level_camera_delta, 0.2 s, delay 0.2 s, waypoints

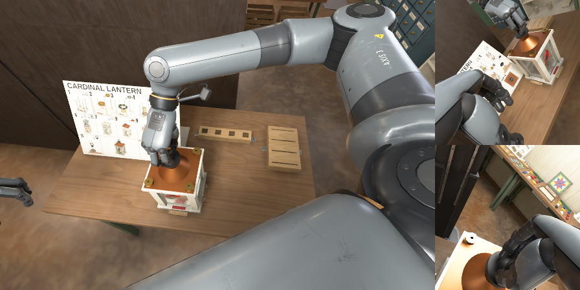R -127 469 268, 0 100 -1, -35 0 -94, 16, tips 16 30 123, 25 60 125, 6 64 125, -13 41 64. L -434 426 110, 0 100 -1, -60 -1 -80, 45, tips 17 -16 123, 26 -77 125, 6 -77 125, -13 -40 66. Base. Head -23 57. Camera 1594, 0 84 54, 100 0 0

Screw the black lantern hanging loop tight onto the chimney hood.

R500500502500551501485t502513496i499491498m500491497r500500497 L499500500t500500500i501500500m500500500r500500500 B500500500 E503499
